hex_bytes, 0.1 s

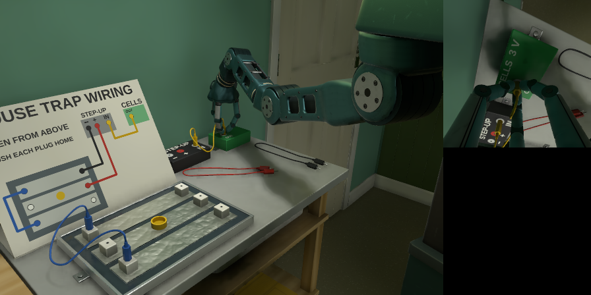R 5 446 1189, 0 100 0, 61 0 -79, 11, tips 0 -14 153, 12 7 153, -12 7 153. Camera 510, 0 40 92, 100 0 0

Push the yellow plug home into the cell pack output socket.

800800800800800800FFF80088A7A97657A678489B7A6784
